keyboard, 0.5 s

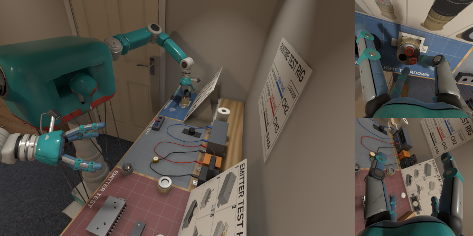R -204 353 337, 87 34 35, 41 -12 -90, 126, tips 0 -73 123, 72 0 123, 0 72 123, -72 0 123. L 81 567 1108, 0 100 -1, 64 -1 -77, 28, tips 0 21 123, 94 0 110, 0 -21 123, -93 0 111. Base. Camera 664, 3 58 82, 100 -5 0

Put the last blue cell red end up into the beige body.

L> a47 r22 s78 q8 z2 ring -1 0 -1
